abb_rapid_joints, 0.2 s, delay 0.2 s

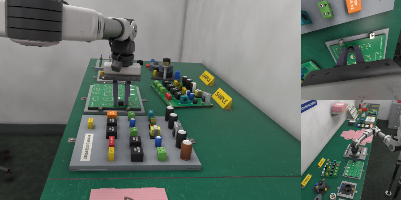R joints 53 94 -96 121 -89 83 -23, 654 50 21, 0 0 -100, -100 0 0, 23. Torso joints 549. Base. Camera 620 -818 342, 14 93 -34, 99 -12 7
MoveAbsJ [53.0,94.4,-95.8,120.6,-89.1,82.9,-22.6], vmax, fine, tool0;
g_MoveTo 22.5;
Set_torso [549.3];
Set_base [0.0,0.0,0.0];

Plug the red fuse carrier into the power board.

MoveAbsJ [56.7,96.1,-93.2,121.6,-86.4,84.3,-25.3], vmax, fine, tool0;
Set_base [0.0,-0.2,0.0];
